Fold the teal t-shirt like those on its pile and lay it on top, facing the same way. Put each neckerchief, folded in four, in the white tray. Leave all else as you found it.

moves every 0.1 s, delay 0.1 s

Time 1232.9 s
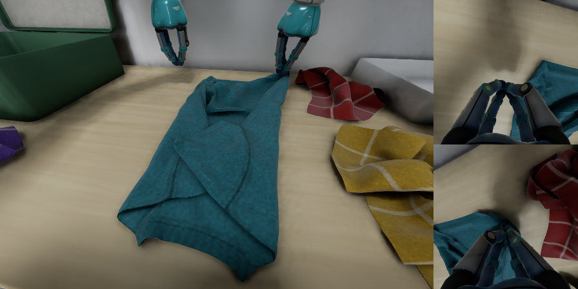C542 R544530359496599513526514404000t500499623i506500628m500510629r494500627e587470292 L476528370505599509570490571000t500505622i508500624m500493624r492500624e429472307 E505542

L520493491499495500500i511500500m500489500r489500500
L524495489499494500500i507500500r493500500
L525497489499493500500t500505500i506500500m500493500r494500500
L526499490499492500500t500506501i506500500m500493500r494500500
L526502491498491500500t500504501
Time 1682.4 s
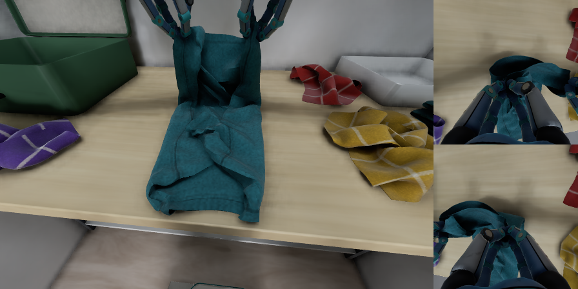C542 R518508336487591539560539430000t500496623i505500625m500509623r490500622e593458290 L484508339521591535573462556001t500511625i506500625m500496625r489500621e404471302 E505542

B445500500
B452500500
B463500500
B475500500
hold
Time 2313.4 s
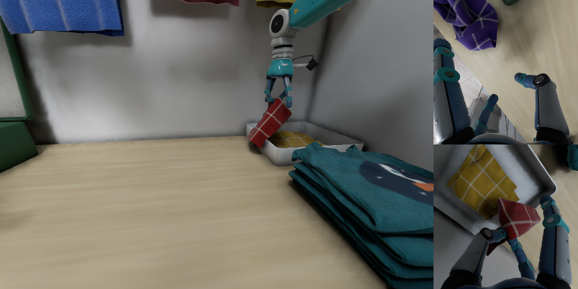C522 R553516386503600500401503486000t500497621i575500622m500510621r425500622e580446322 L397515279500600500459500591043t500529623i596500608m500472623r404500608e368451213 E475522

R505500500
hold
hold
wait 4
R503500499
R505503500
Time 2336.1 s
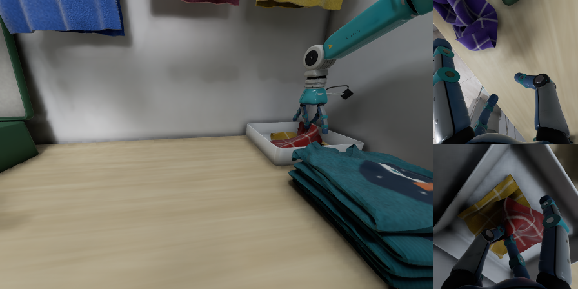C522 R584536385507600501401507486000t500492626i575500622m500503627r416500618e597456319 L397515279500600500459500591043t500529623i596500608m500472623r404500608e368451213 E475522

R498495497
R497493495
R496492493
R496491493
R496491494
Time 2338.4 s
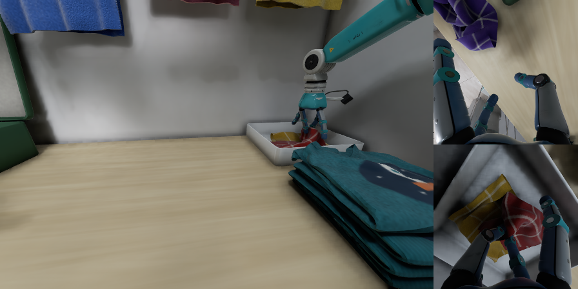C522 R582539383507600501401507486000t500492626i575500622m500504627r416500618e598456319 L397515279500600500459500591043t500529623i596500608m500472623r404500608e368451213 E475522

R506504512
R505503511
R505504510
R505505510
R503504510
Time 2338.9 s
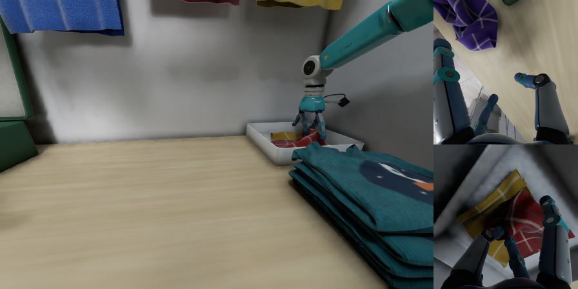C522 R586543389507600501401507486000t500492626i575500622m500503627r416500618e594462322 L397515279500600500459500591043t500529623i596500608m500472623r404500608e368451213 E475522

R504505510
R504506509
R503506507
R503505506
R503504504
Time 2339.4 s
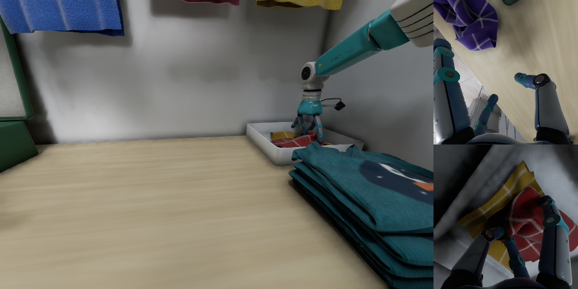C522 R588546394507600501401507486000t500492626i575500622m500503627r416500618e588471324 L397515279500600500459500591043t500529623i596500608m500472623r404500608e368451213 E475522

R501503503
R500502501
hold
hold
hold
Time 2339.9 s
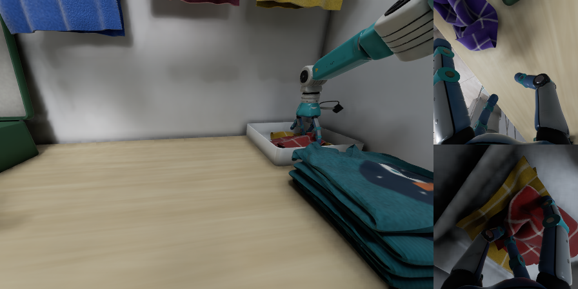C522 R588548396507600501401507486000t500492626i575500622m500503627r416500618e584475325 L397515279500600500459500591043t500529623i596500608m500472623r404500608e368451213 E475522

hold
hold
R501498500t500533474i501500499m500455460
R502497500t500524483i508500496m500468475r496500497
Rt500504494i516500491m500491491r494500495
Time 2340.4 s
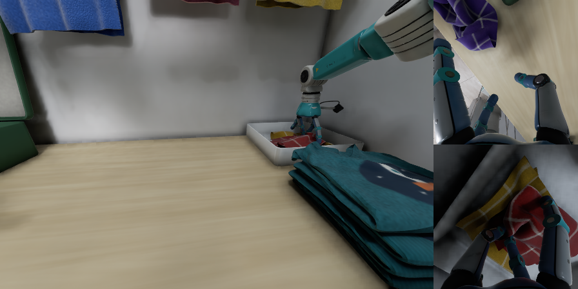C522 R589548396507600501401507486000t500492626i576500622m500504627r416500618e584476325 L397515279500600500459500591043t500529623i596500608m500472623r404500608e368451213 E475522

R501498499t500503497i515500491m500502497r489500491
R502498499t500493498i511500492m500511495r489500491
R502497500t500497499i508500493m500506495r490500492
Rt500490499m500513496
R501498499t500487500m500515500r497500497
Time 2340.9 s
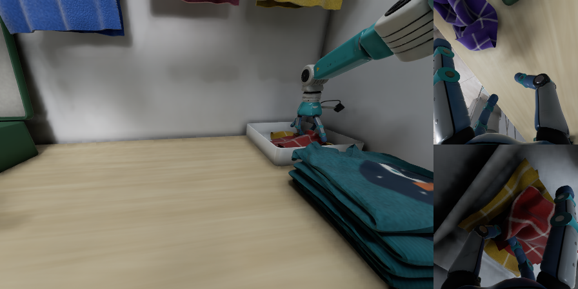C522 R589548396507600501401507486009t500488623i594500610m500511621r406500611e584476325 L397515279500600500459500591043t500529623i596500608m500472623r404500608e368451213 E475522

R502498499m500512502r498500498
R502497499t500494501r499500499
hold
Rm500501501
hold
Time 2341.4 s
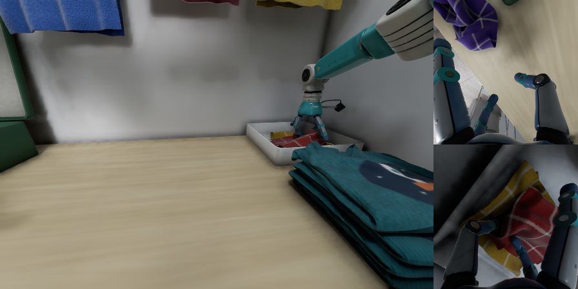C522 R590547396507600501401507486034t500476623i596500608m500524623r403500608e585475325 L397515279500600500459500591043t500529623i596500608m500472623r404500608e368451213 E475522

hold
R500493499t500499500m500501500
R500486498
R500479497
R498475497t500496500m500503500
R497473496500496500500t500496500m500504500
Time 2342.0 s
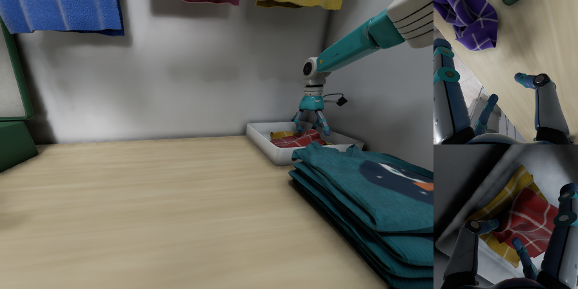C522 R589541395507600501401507486036t500475623i596500608m500525623r403500608e587471325 L397515279500600500459500591043t500529623i596500608m500472623r404500608e368451213 E475522

R495473495499492501500
R492474494499489501500
R488475493499486501500
R486476492499485502500
R486479492499484502500
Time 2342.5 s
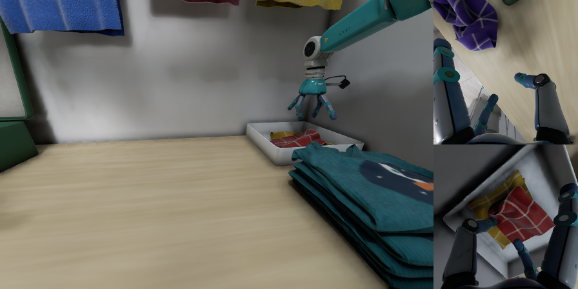C522 R585528393506600501406506468043t500472624i596500608m500529623r403500608e591459322 L397515279500600500459500591043t500529623i596500608m500472623r404500608e368451213 E475522

R488482493499484501500
R489484494499485501500
R489485494499485501500
R490486494500484501500
R490487495500484501500
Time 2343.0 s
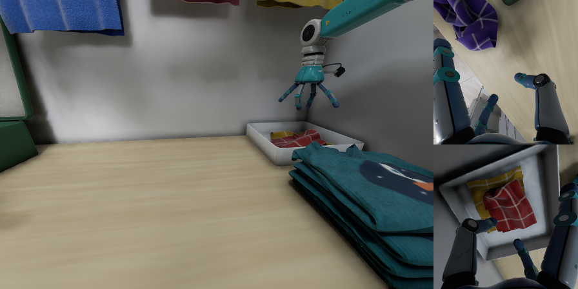C522 R578519389503600500419503441044t500472624i596500608m500529623r403500608e593453320 L397515279500600500459500591043t500529623i596500608m500472623r404500608e368451213 E475522

R490487495499485501500
R491488495499485501500
R492489495500484501500
R492491495500484501500
R492492496500485501500
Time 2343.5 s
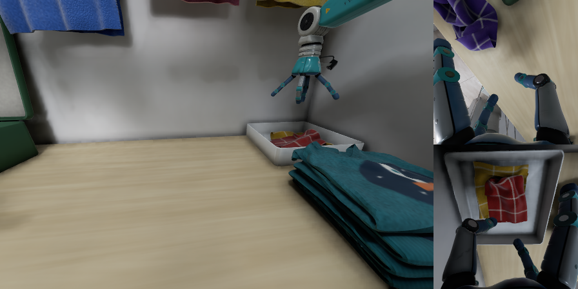C522 R573513387501600500441501420044t500472624i596500608m500529623r403500608e595450319 L397515279500600500459500591043t500529623i596500608m500472623r404500608e368451213 E475522

R492494497500486500500
R493495497500488500500
R495496497499490501500
R497498498499493501500
R499499499500497500500
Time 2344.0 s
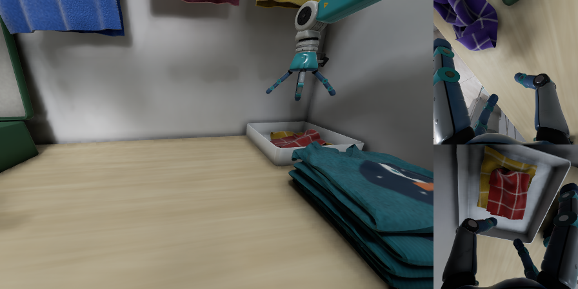C522 R569511386500600500461500408044t500472624i596500608m500529623r403500608e594449318 L397515279500600500459500591043t500529623i596500608m500472623r404500608e368451213 E475522

hold
hold
hold
R503501499500503500500t500504499m500496499r501500501
R506504500500506500500t500507497i499500501m500491497r503500503
R509506500500509500500t500503499i500500501m500497499r501500500
